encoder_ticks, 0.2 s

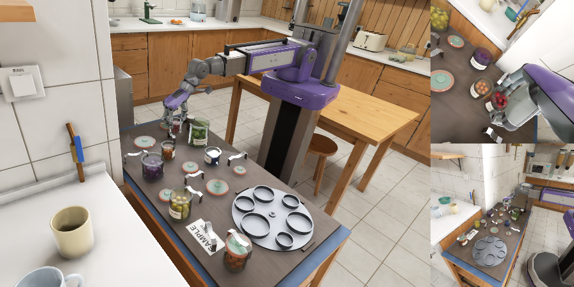R joints 15 87 83 5 -50 -9, 705 -152 148, 0 0 -100, 99 -15 0, 37, tips 15 18 122, 24 70 123, 6 70 123, -8 28 65, -17 31 57. Torso joints 702. Base. Camera 1367 521 674, -69 -49 -54, -63 77 11
2224,3034,83,2105,1481,1949,37,15,18,122,24,70,123,6,70,123,-8,28,65,-17,31,57,702,0,0,2048

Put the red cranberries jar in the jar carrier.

2164,3029,80,2085,1486,1982,22,17,42,115,23,59,121,6,59,119,-9,29,63,-16,30,58,702,0,0,2048
